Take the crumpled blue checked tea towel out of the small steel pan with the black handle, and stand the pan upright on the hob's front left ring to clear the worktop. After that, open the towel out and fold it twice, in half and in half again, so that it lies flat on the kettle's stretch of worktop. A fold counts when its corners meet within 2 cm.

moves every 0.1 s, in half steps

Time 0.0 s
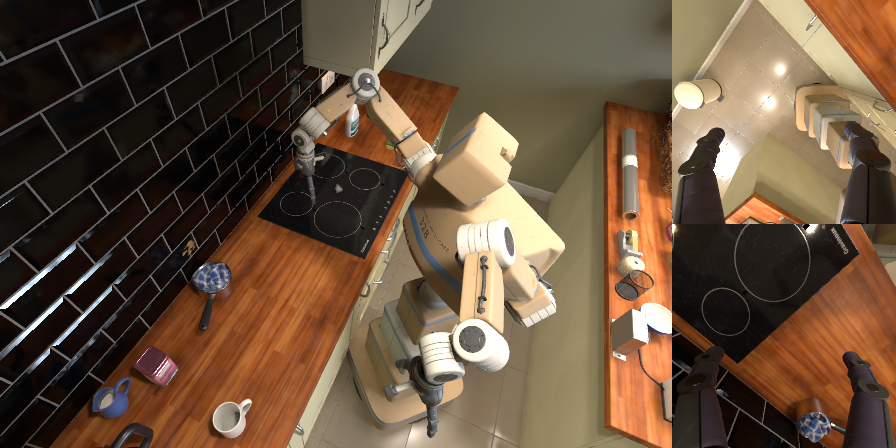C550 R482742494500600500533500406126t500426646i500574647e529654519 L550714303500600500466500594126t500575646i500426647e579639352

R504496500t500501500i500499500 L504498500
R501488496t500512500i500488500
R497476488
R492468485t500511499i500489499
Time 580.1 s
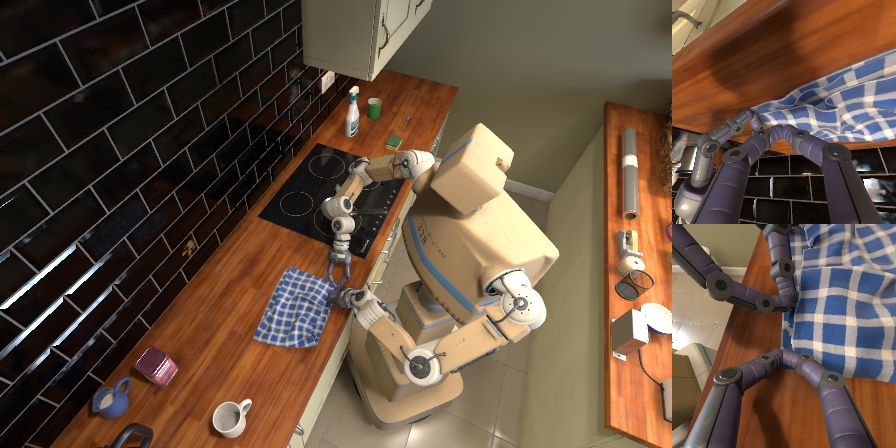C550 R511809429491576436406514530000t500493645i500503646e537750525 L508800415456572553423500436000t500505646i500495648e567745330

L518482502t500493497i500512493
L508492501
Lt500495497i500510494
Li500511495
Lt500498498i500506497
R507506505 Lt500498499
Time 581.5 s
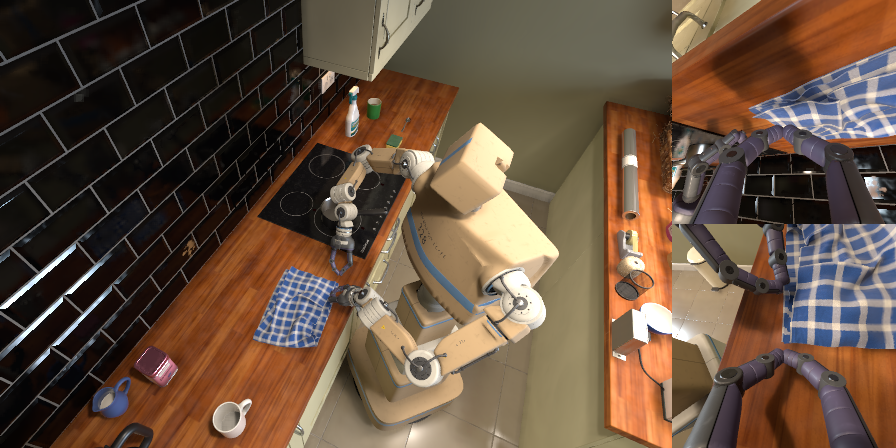C550 R514802440491577437406514530000t500494645i500504646e539742534 L509799416456572553423500436000t500506645i500493647e568745329

R505490526 Lt500499499
R503494508t500521488i500469479
Rt500515492i500477487
Rt500508496i500487493
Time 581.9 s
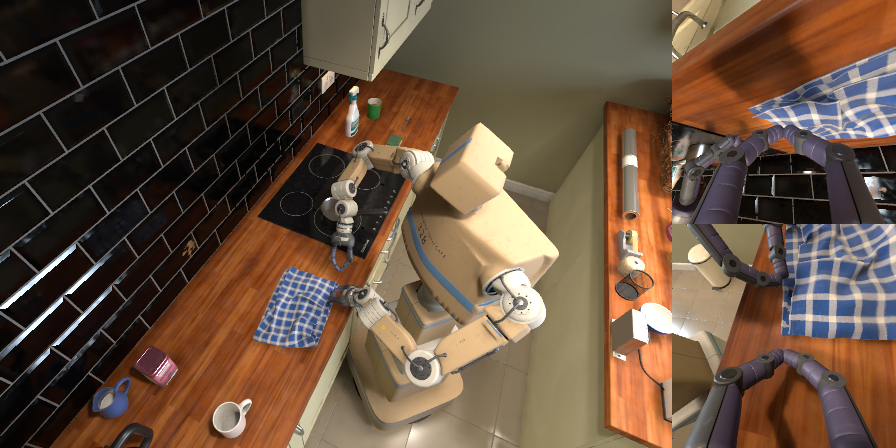C550 R514801443492577436406514530000t500494645i500504646e541739537 L509799415456572553423500436000t500507645i500493647e568745329

R501498496t500501499i500497498
R500502480t500500499i500498499 L496502502
R497506460 L491508507
R493510446i500498499 L485512510
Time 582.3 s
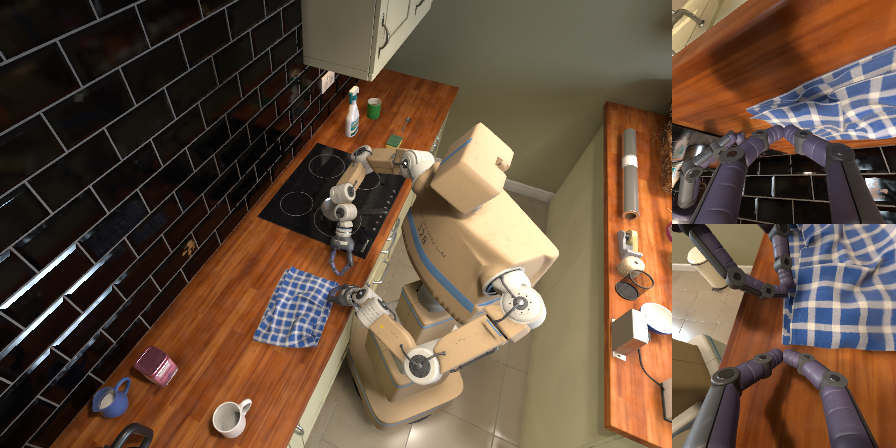C550 R513802437492577436406514530000t500491645i500505646e539742534 L507800417456572553423500436000t500507645i500493647e567745330

R493510444 L485514510
R496510452 L489514507i500504498
R497512462 L493512505
R499516476 L496512502
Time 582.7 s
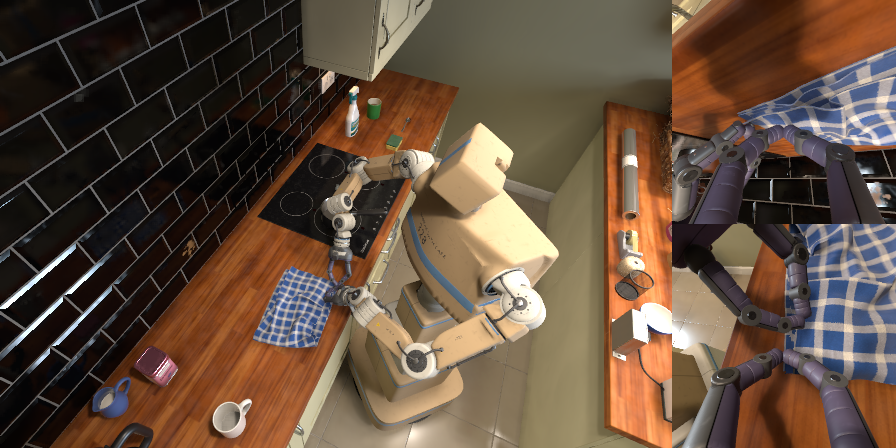C550 R512806428492577436406514529000t500491645i500505646e536749525 L504804418456572553423500436000t500507645i500493647e566746334

R498516486 L498514502
R499512494i500497499 L500514500
R502506498 L502510500
R502504500t500511495i500484492 L502510500t500498499i500507498
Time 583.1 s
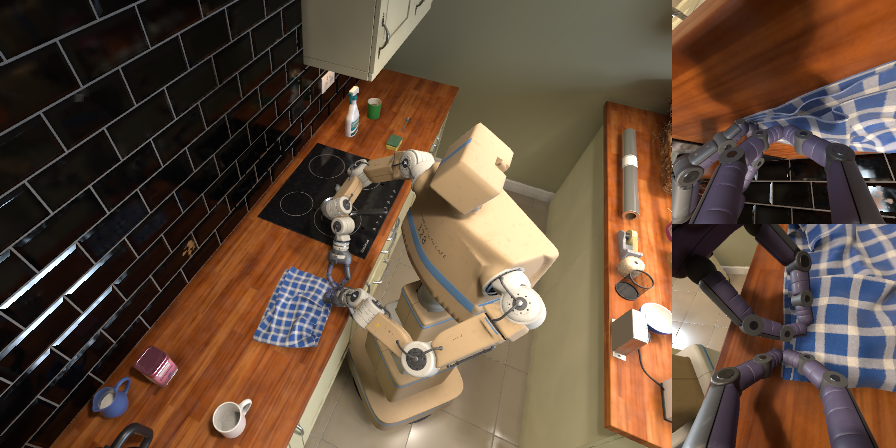C550 R511808427492577436406514530000t500491645i500505646e536751523 L504807419456572553423500436000t500507645i500493647e567747335

R502504500t500520489i500472482 L504508500t500489495i500520491
Rt500524486i500467476 L504504498t500480489i500532480
Lt500478487i500534477
Rt500523487i500467477 Lt500484492i500526485
Lt500489495i500519490
Rt500523487
R506496499i500466477 Lt500488495i500520490
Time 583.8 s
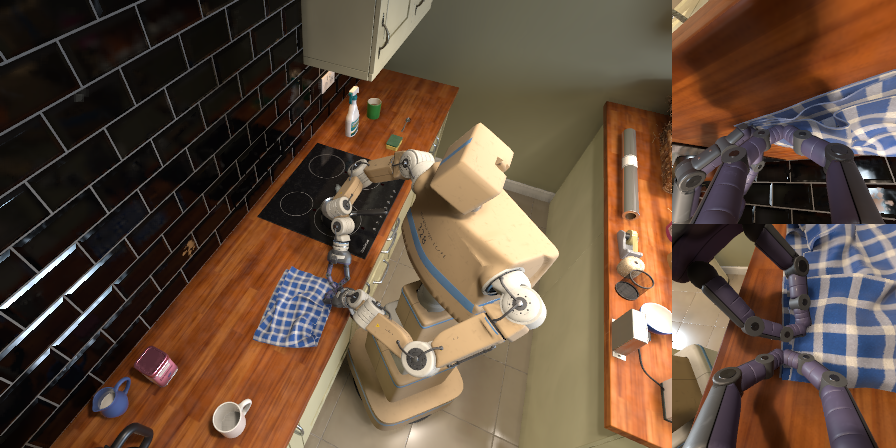C550 R511809427491577436406514530000t500494644i500504645e536751523 L504808419456572553423500436000t500506645i500495647e567747336

R508494499t500524487 L502498500
R508498497
R506502497i500465476 L504500500
R504502500t500523486 L504500498
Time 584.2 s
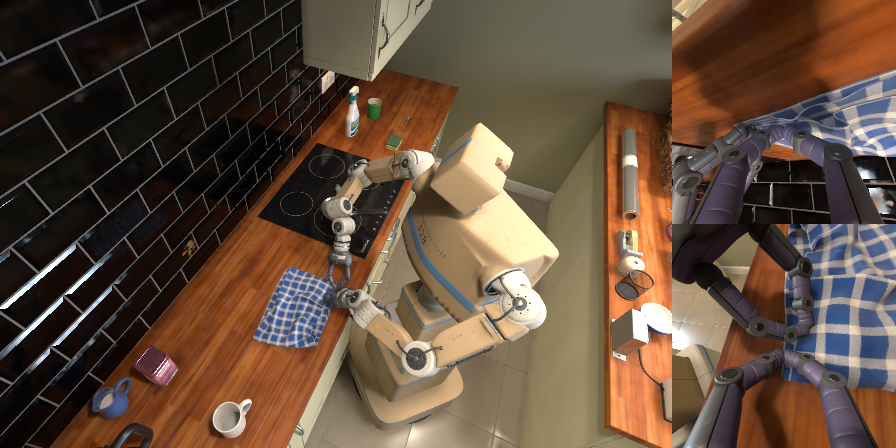C550 R511808427491577436406514530000t500495645i500504646e537751523 L504808419456572553423500436000t500506645i500495647e567747336

R504502500
L501500496t500486494i500523488
L501500494t500484492i500526485
L501498490t500482490i500530482
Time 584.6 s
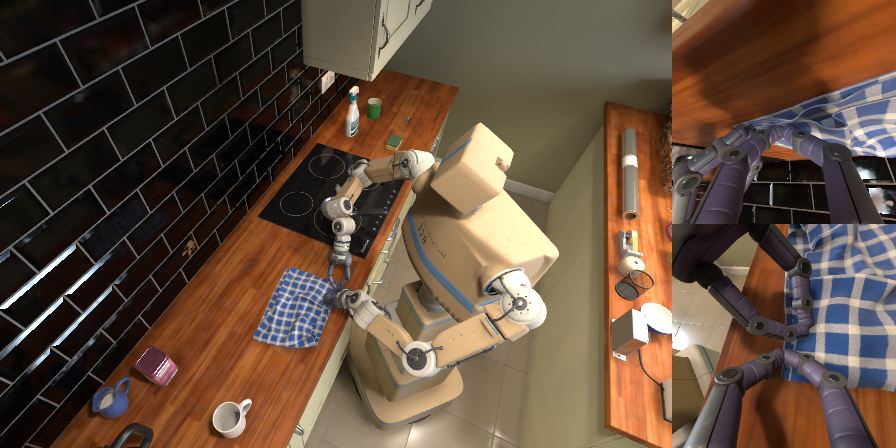C550 R511809427491577436406514530000t500495645i500504646e537751523 L504808418456572554423500436000t500505645i500495647e567748335

L501498488t500480489i500533479
L501500488t500478487i500536476
L501500488t500476485i500539472
hold
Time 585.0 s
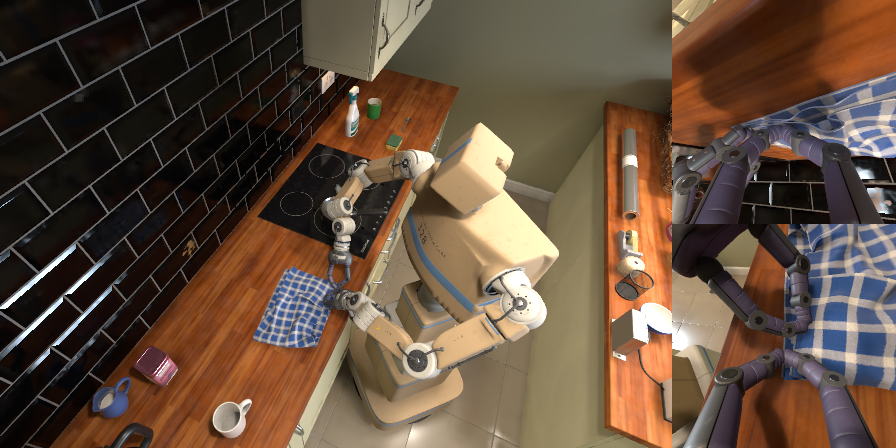C550 R511809427491576436406514530000t500495645i500504646e537751523 L504808417456572554423501436000t500504645i500494648e567747334

Lt500477486
hold
hold
L499500490
L499500488
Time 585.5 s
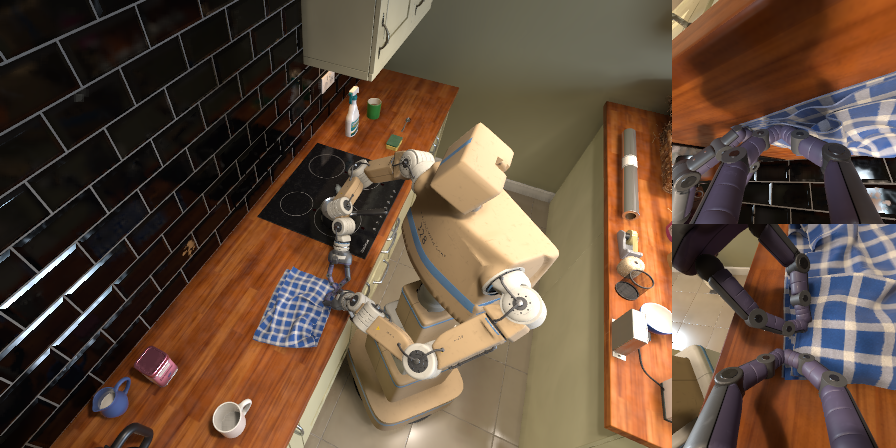C550 R511809427491576436406514530000t500495645i500504646e537751523 L504808416456572554423501436000t500503645i500494648e568747334

R504500501 L498498486
R504498501 L501498488
R502494502
R502490502
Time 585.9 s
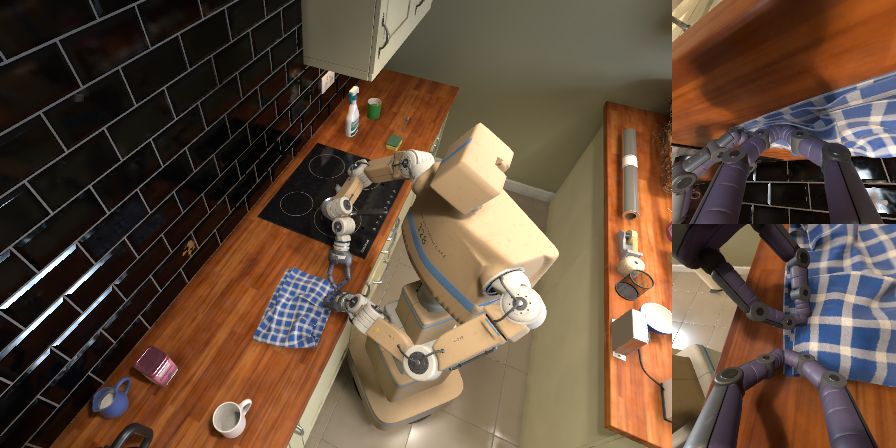C550 R511808427492577436406514530000t500495645i500504646e536751523 L503808415456572554423500436000t500503645i500494648e568747333

R502486502 L502494498
R504486501 L502488500
R505484505 L504482500t500479488i500536476
R504482514 L506476501t500478487i500538474
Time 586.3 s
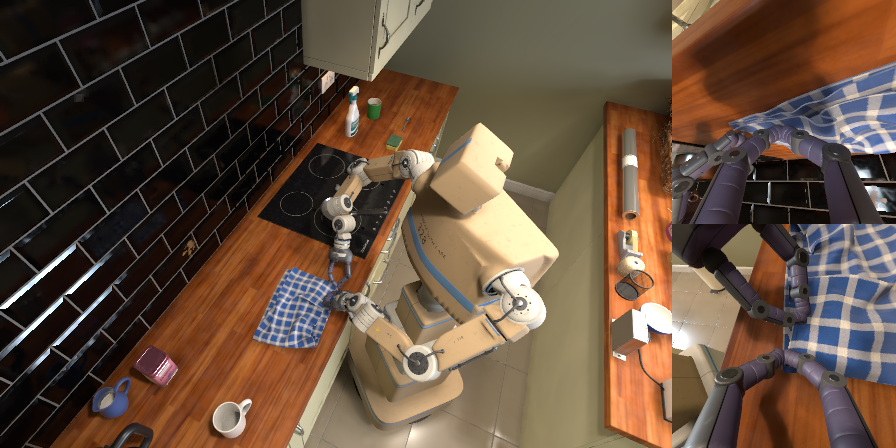C550 R512806428492577436406514530000t500495645i500504646e536750524 L503806415456572553423500436000t500504645i500494648e567746333

R505480522 L510474501t500477486i500539473
R508480529 L512474501i500539472e495486491
R509480537t500518490i500472483 L516474498
R510482545t500511494i500481490 L522478497
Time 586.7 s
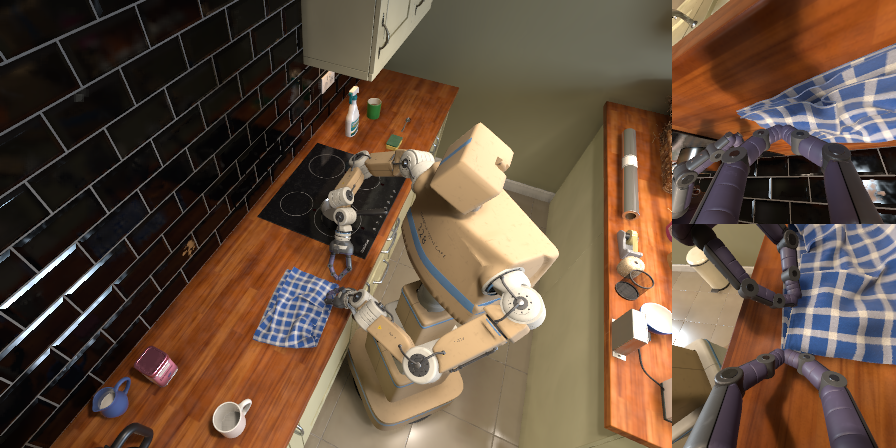C550 R513802435491577436406514530000t500494645i500505646e537745530 L506801415456572553423500436000t500504645i500494648e567744331

R510486545t500504497i500491495 L524482499t500488494i500523487
R509488539t500500499i500497498 L520484500t500492496i500516491
R505492524t500500499 L514488498t500496497i500510494
Ri500497499 Lt500501499i500504497
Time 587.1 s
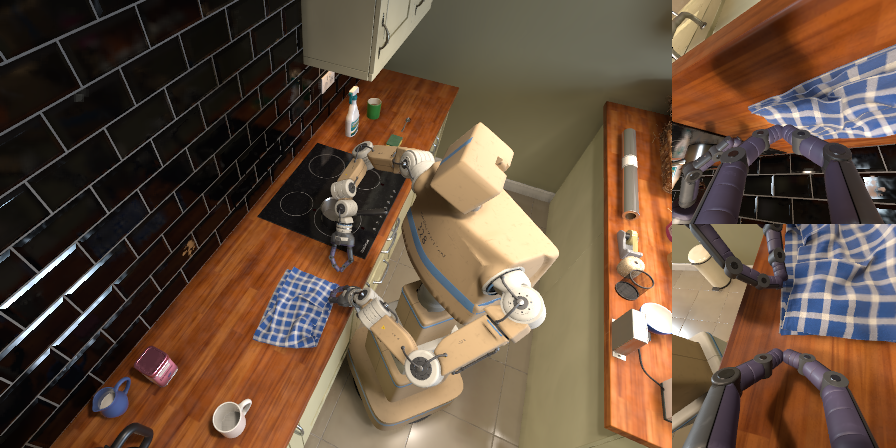C550 R514800442492577436406514530000t500492645i500505646e540739537 L509799415456572553423500436000t500505645i500494647e567744328

R502498500i500497499 Lt500500499
hold
R501498496 L502500500
R497500478 L499504494
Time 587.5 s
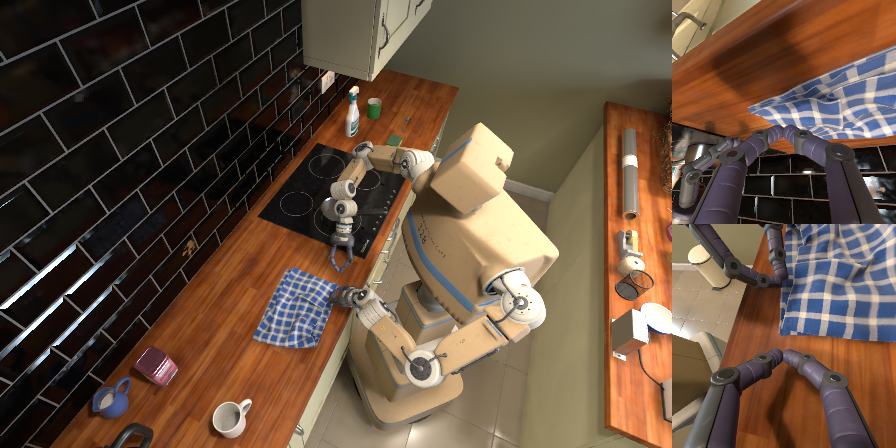C550 R513801442492577436406514530000t500492645i500505646e540739537 L509799415456572553423500436000t500507645i500493647e567744328

R491504457 L497510488
R487506443e470532449 L494514483
R486506439 L492514483
R487506443 L492512485i500504498
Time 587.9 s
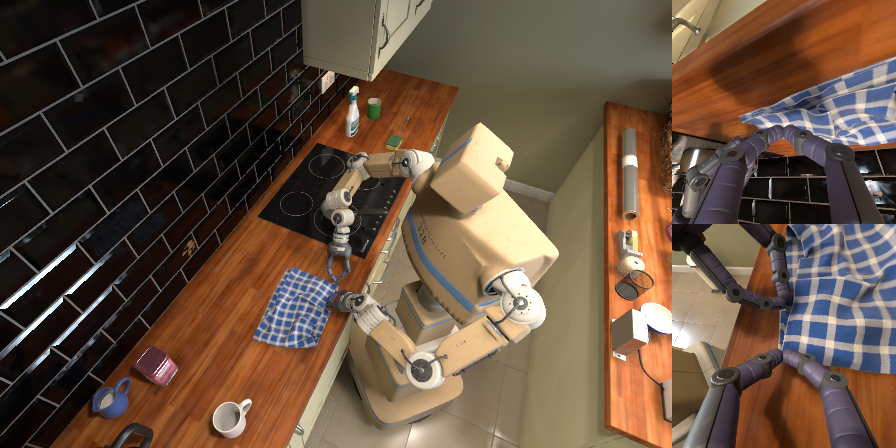C550 R510802430492577436406514530000t500492645i500505646e535745528 L506803411456572553423500436000t500507645i500493647e568745327

R488508449 L495514489t500499499
R492512465 L497516492
R495516478 L497518494
R499516488 L500516498
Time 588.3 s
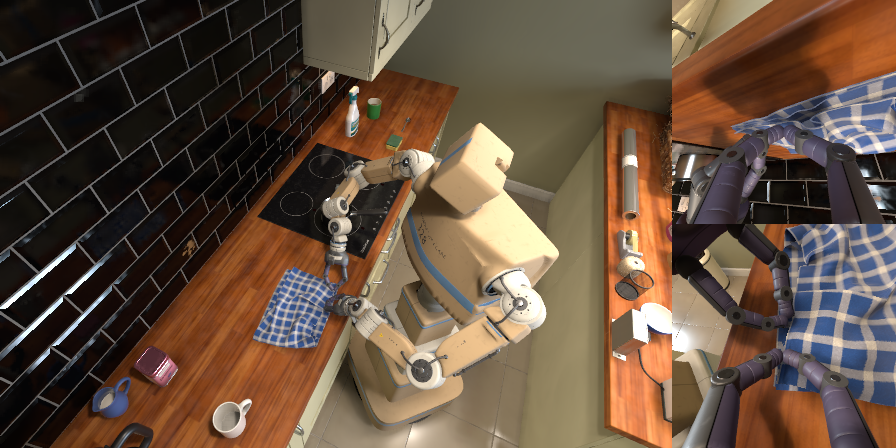C550 R508806424492577436406514529000t500492645i500505646e533750520 L505807410456572553423500436000t500507645i500494647e569746328

R501516494 L500514500
R502512498 L500512500
R502510498 L502510498t500498499i500507498
Rt500511495i500484492 Lt500489495i500520491
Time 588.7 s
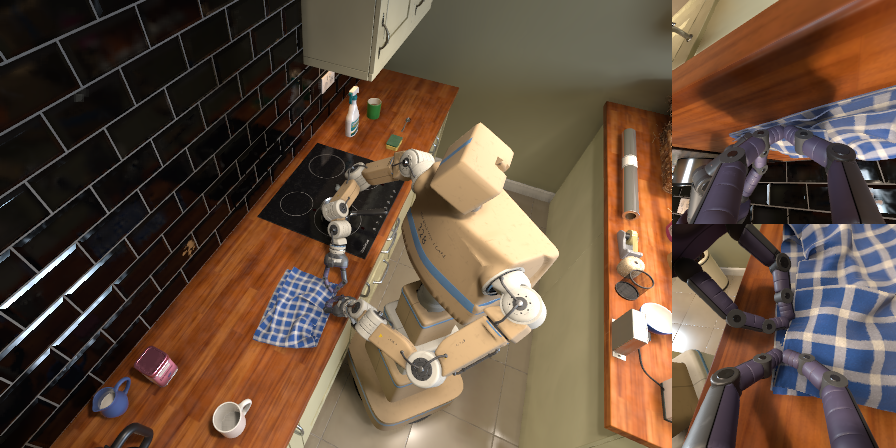C550 R508808423491577436406514530000t500491645i500504646e534752519 L505809410456572554423500436000t500507644i500495646e569747329

Rt500520489i500472482 Lt500481490i500529482
Rt500525486i500467477 Lt500476486i500536475
Ri500467477 Lt500476486
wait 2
R506500503i500466477 L502502498t500477487
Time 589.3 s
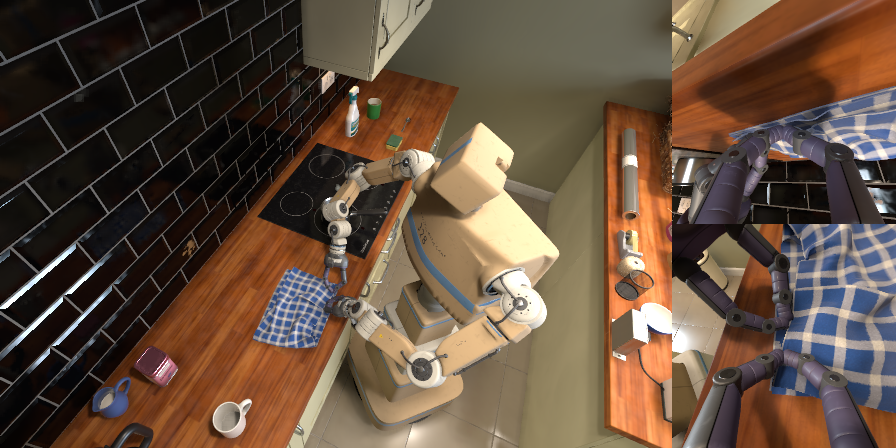C550 R508809423491577436406514530000t500494644i500504645e534752519 L505809410456572554423500436000t500505644i500495646e569747329

R507500505t500524487 Lt500476487i500538474
R507500507
R507500509
R505500509i500465476
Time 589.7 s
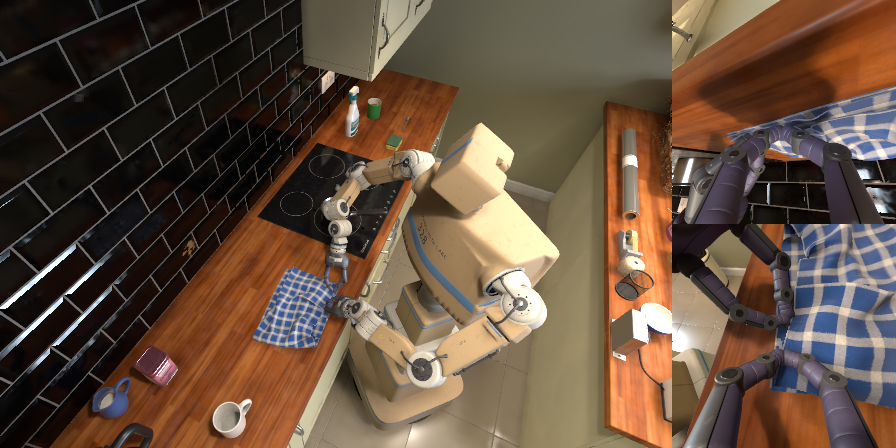C550 R508808424491576436406514530000t500495645i500504646e534751520 L505809410456572554423500436000t500504645i500495647e569747329

R505500509
hold
hold
R502500504
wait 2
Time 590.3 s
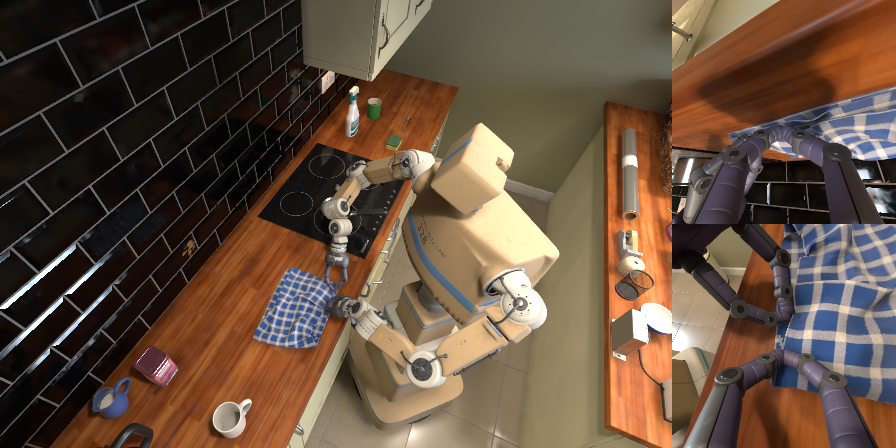C550 R509808425492576436405514529000t500494645i500504646e535751521 L505809410456572554423500436000t500504645i500495647e569747329

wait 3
L501504496
R504496503 L501506494
R504492503
R502488502
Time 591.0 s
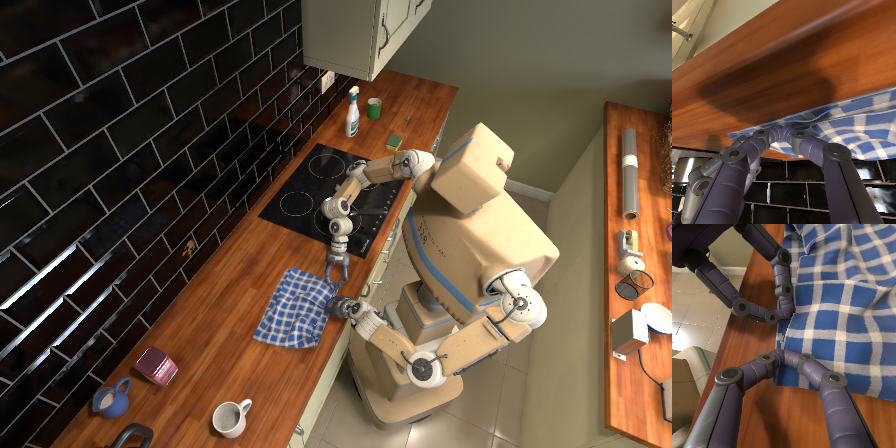C550 R509808426492577436406514530000t500495645i500504646e535751521 L505809410456571554423500436000t500504645i500495647e569747329

R500486500 L503500496
R502486500t500523486 L503496496
R504486501 L503490496
R504486503 L506486497
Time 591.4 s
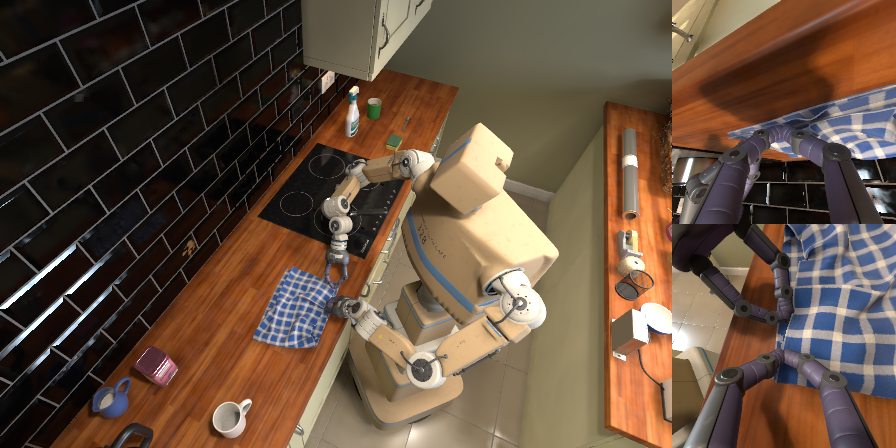C550 R509805426492577436406514530000t500495645i500504646e534750522 L505808410456572553423500436000t500504645i500494647e569747328

R507484511 L508478499t500482490i500532480
R508480519i500466476 L510472503t500481489i500533479
R512480529t500517490i500473483 L511470507t500479488i500536476
R514484535t500510494i500482490 L511474511t500476486i500539473
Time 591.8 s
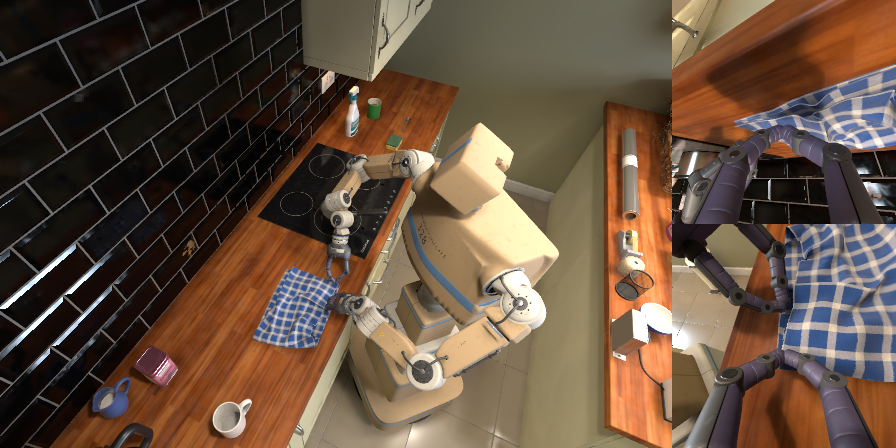C550 R510802431491577436406514530000t500494645i500505646e535747526 L507803411456572553423500436000t500504645i500494647e569745327

R515488540t500503497i500491496 L512478515t500481490i500530481
R518490544t500499499i500498499 L512482517t500482491i500529482
R516490544 L512484517t500485492i500525485
R515492538 L510486515t500490494i500518489
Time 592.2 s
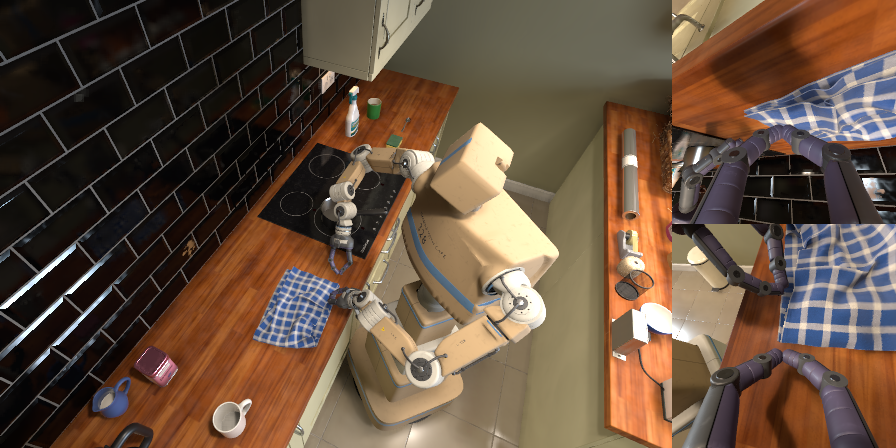C550 R513801440491577436406514530000t500491645i500505646e539741534 L508800414456572553423500436000t500504645i500494648e568745328

R509494521i500498499 L507490509t500495497i500512494
Lt500498498i500508496
R502498500 Lt500500499i500504498
L504498498
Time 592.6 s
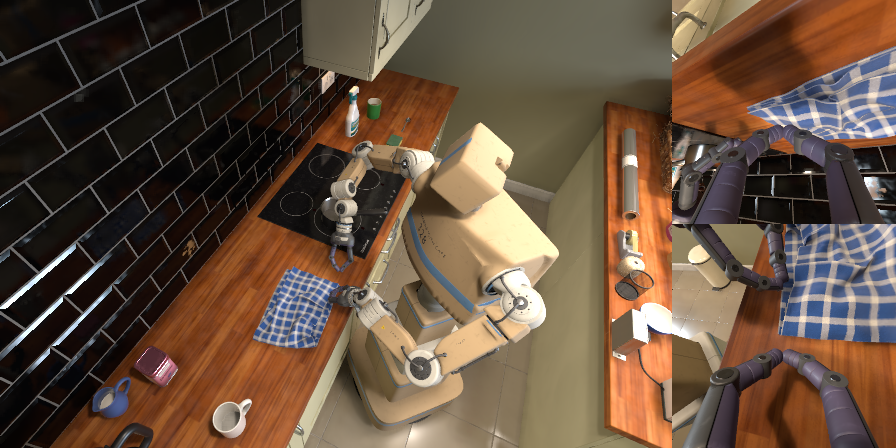C550 R514800442492577436406514530000t500491645i500505646e540739537 L509799415456572553423500436000t500507645i500494647e568745329

R502494500t500501499i500498499 L506494497t500500499i500503498
R502474500497502504500t500492501i500508501 L509474495t500509501i500493500
R500450502493504507500t500475502i500527502 L513450490t500525502i500474502
R499434504489506509500t500469501i500539501 L520434485t500535501i500462501
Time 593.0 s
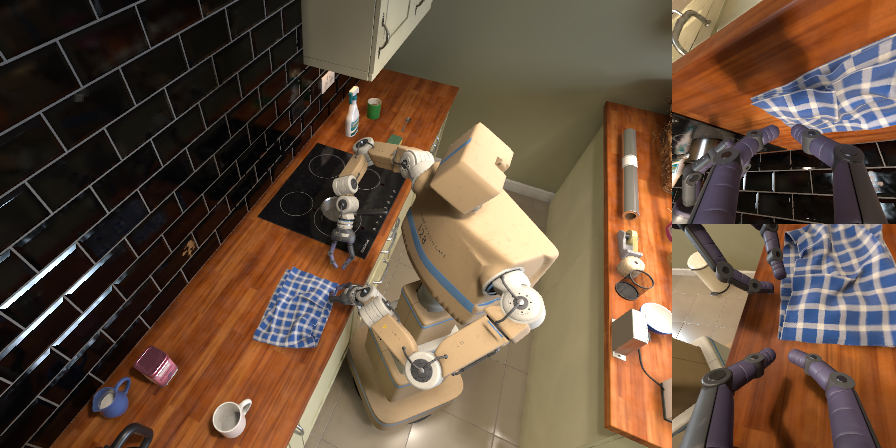C550 R513794443488574434406512531025t500477647i500518648e541736539 L510793414456572553423500436024t500522647i500481648e567743327

R493424505487508512500t500471500i500533500 L524426479t500530499i500467499
R489422507487508512500t500484499 L530420466
R483424512487506512500i500508499 L537420453t500506499i500492498
R479424513485506512500t500499500i500502499 L541420443i500498499e503446445
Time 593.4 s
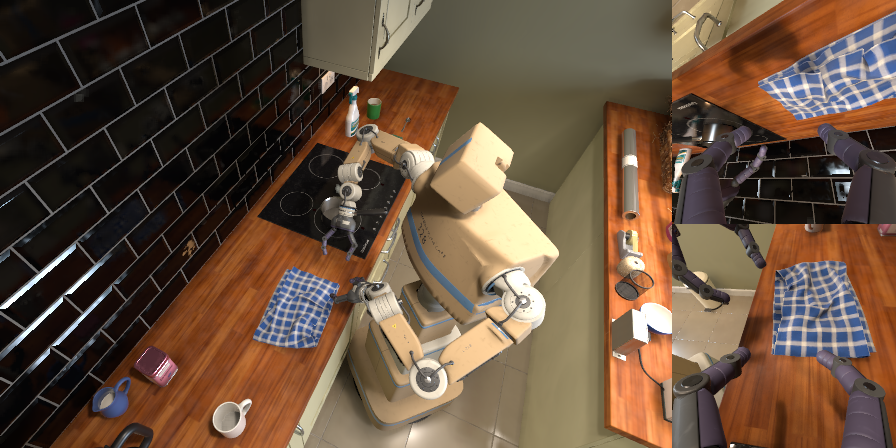C550 R509778445478567429407507535073t500455646i500544647e543725545 L517777406455572553423500436073t500545645i500455647e566736320

R476420515485508512500 L543420436e509440440
R476424515485508512500 L543422436i500501500e513438444
R474426515486508514500i500499500 L543424438t500499500
R474428515488506514500t500501500 L543426440
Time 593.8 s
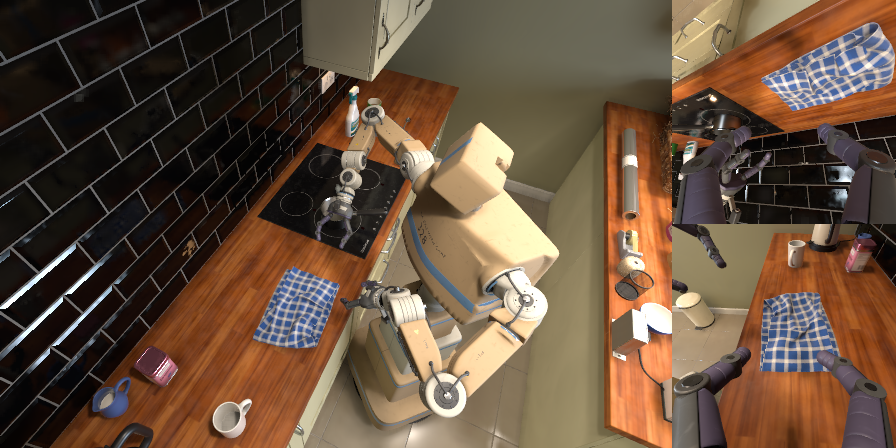C550 R504762448468557424408502540072t500455646i500544647e547707550 L525761393455572553423500436072t500545646i500456647e569723307

R477434513487506512500 L540434447i500501500
R485450510491504507500 L529450458e525448461
R493468507495504505500 L521466473e519454473
R496482502 L510480487e512470482
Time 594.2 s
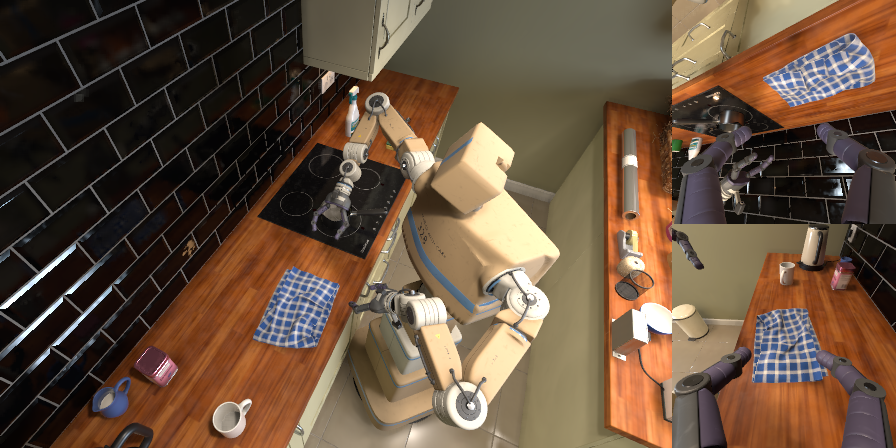C550 R500753450463551422410500543071t500456646i500543647e549694551 L530752386455572553423500436071t500544646i500456647e574713299

R500492500 L505492495
hold
hold
hold
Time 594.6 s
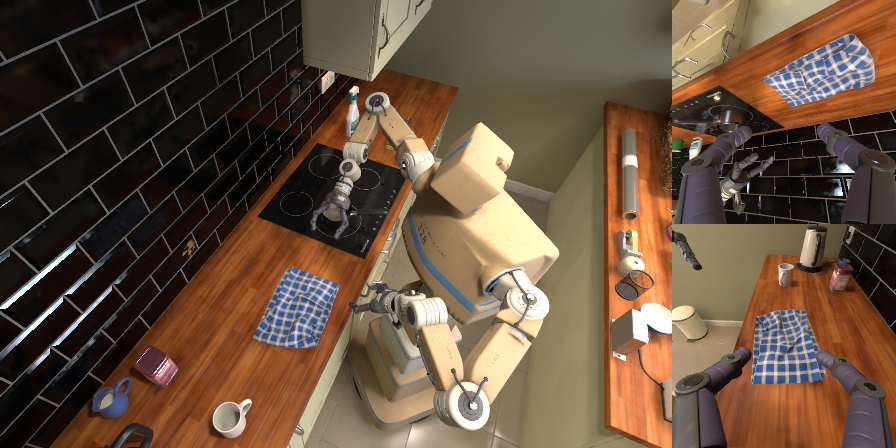C550 R500753450463551422410500543071t500456646i500543647e549694551 L530752386456572553423500436071t500544646i500457647e575711298

hold
hold
hold
hold
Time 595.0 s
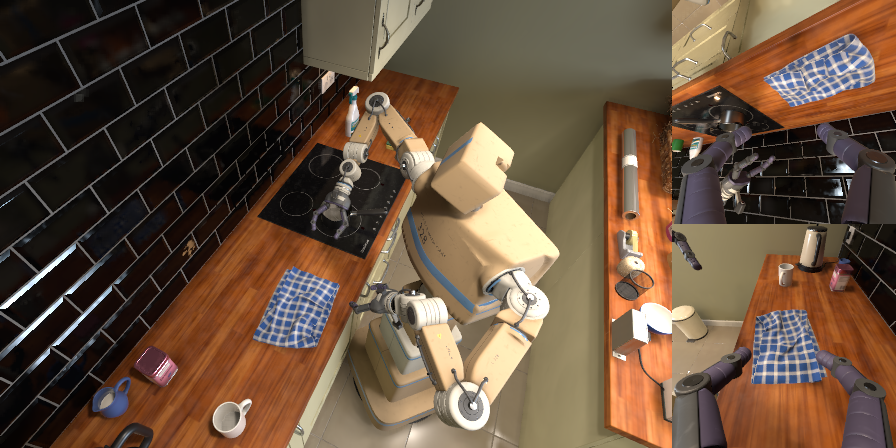C550 R500753450463551422410500543071t500456646i500543647e549694551 L530752385456572553423500436071t500544646i500457647e575711298

hold
hold
hold
hold
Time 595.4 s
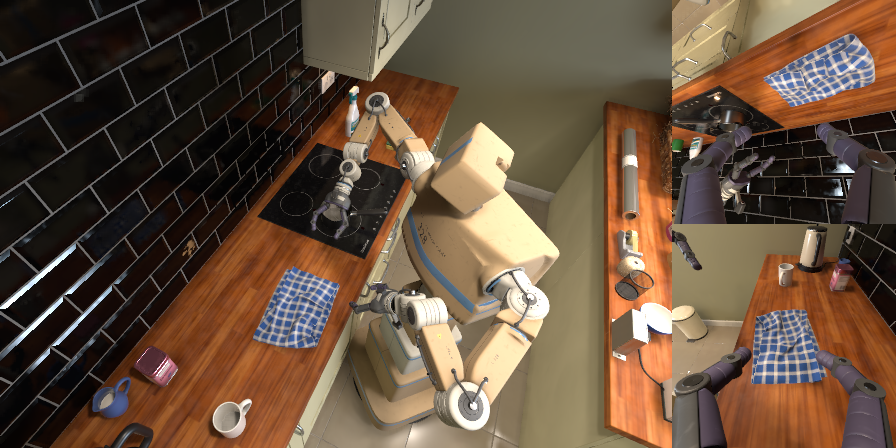C550 R500753450463551422410500543071t500456646i500543647e549694551 L530752385456572553423500436071t500544646i500457647e575711298

done
